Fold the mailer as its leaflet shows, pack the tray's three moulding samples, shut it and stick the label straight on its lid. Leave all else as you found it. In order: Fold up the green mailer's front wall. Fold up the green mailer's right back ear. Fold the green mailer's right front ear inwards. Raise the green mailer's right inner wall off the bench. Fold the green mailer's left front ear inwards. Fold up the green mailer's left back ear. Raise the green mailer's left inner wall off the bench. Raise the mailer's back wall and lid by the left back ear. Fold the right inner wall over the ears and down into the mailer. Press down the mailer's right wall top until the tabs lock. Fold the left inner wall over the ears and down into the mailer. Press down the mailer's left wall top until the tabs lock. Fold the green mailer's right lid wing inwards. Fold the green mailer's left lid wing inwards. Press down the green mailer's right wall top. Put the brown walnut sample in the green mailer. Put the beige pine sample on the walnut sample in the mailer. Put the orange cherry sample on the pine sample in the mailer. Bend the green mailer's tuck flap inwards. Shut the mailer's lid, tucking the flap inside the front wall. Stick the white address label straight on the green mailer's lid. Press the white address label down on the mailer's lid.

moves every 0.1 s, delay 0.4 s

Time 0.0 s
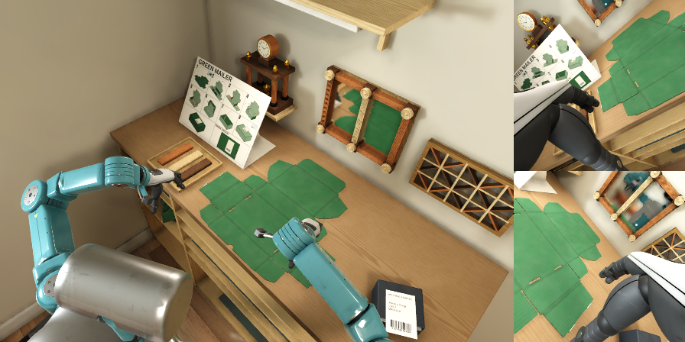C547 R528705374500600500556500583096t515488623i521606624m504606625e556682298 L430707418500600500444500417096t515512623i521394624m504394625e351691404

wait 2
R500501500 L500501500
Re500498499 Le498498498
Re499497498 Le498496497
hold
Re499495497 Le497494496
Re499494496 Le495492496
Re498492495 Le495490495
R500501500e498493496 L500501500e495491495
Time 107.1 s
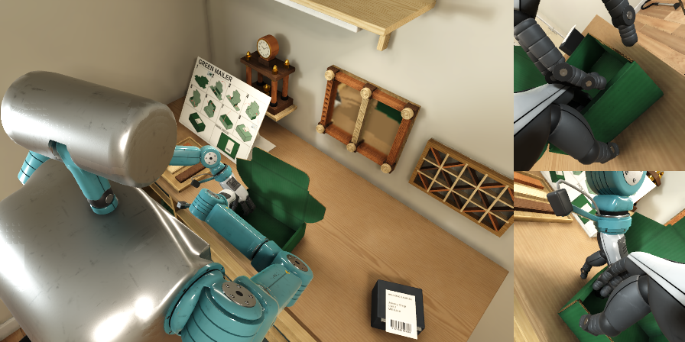C547 R473727418500600505543495590042t515518624i521575625m504575625e514682341 L483743436511599506419505559039t515481625i521426626m504426625e395675433

hold
R511496500t500495500i500509500m500512500 Lt500504500i500495500m500496500
R518479499495501501500i500510500 Lt500506500i500493500m500494500
R531475495501502507500m500512499e529492488
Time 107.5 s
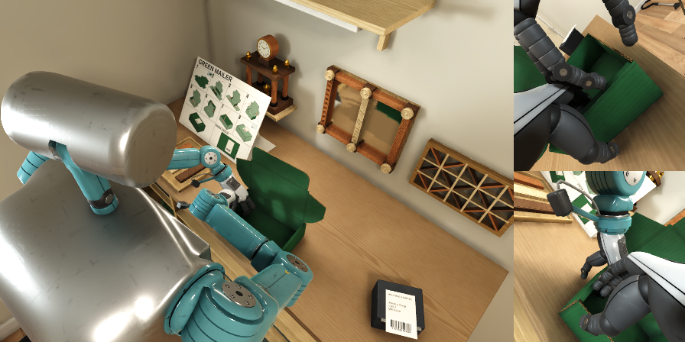C547 R473727418500600505543495590042t515518624i521575625m504576625e514683341 L483743436511599506419505559039t515481625i521426626m504426625e395681429

R540485487505502512500i500499500e541497467 L498497497501500499500m500497500
R544495481508503516500i500496500m500501500e542501452 L499479497500493500500
R543497481509503517500m500493500 L500460497499486502500
R541498480510503516500m500492500 L503452495498483502500
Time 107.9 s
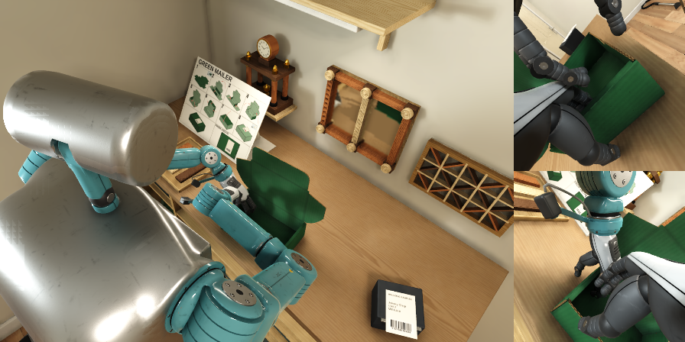C547 R477722417499600503544498590052t515514624i521584626m504580625e516681342 L483743436510599506419505559048t515485625i521421626m504422625e395681429

R540498479510503516500 L508455491497483502500
R539498477510503516500 L520470482496482503500
R539498476510504516500 L531489474496482503500
R538499476510504516500e517483450 L532512474497482503500
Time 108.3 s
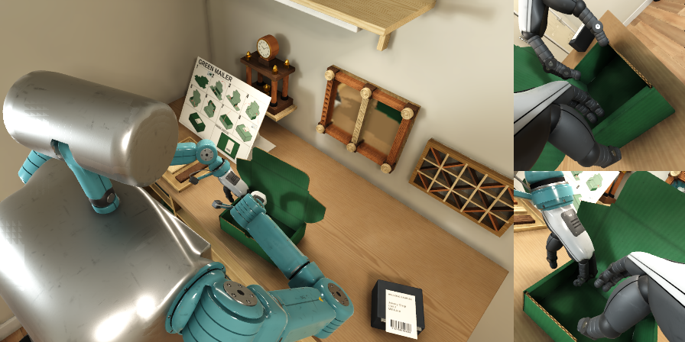C547 R494719411477596515549498587054t515513624i521581626m504584625e533681324 L483732435508599506412504548051t515486625i521420626m504420625e391679431

R537499477510503516500 L526530482497483503500
R537499477510503517500 L517544491497486502500
R536498478510503516500 L511546497498490501500
R531498481509503514500 L505535500500494500500
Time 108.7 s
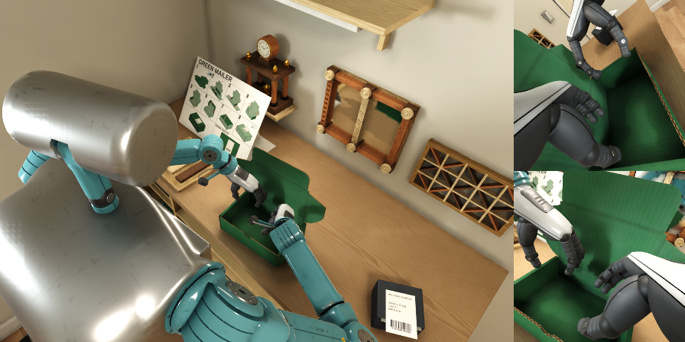C547 R509718402457585530554497584052t515513624i521581626m504581625e542678300 L492722427503600503403503524052t515486625i521420626m504420625e395678431

R525499485507502511500 L501521500
R522500487506502510500 L499513500500500500500
R522499488505502508500 L499511501
R525499489504502506500e517464511 L500510501
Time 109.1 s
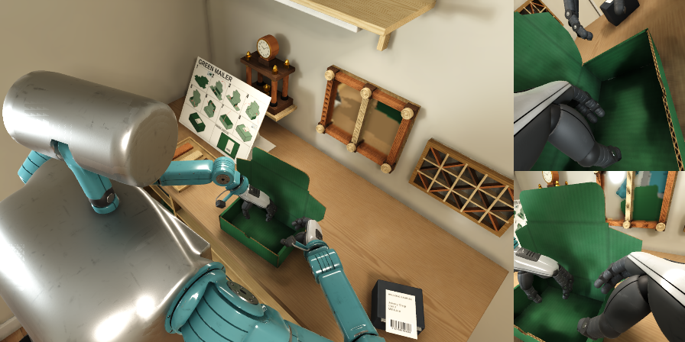C547 R524716392441568543558498582052t515513624i521581626m504581625e548669283 L499739423500600500400500506052t515486625i521420626m504420625e403686423

R525499489503502506500e511473509 L500510500
R523501490503501506500e507481508 L499512500
R527501505 L498513500
R534503524 Li500497500
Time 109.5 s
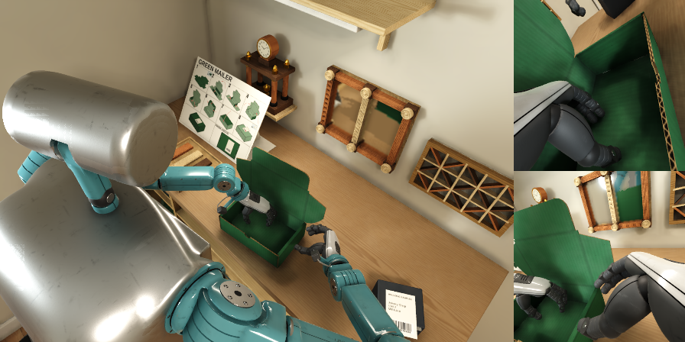C547 R534715387435556551561499579052t515513624i521581626m504581625e555655281 L499744423500600500400500505052t515487625i521420625m504420625e404687420

R537504538 Lt501497500
R535505543 Lm501498501
R530505545 Lt501496500i500495501
R524505546 L497513500
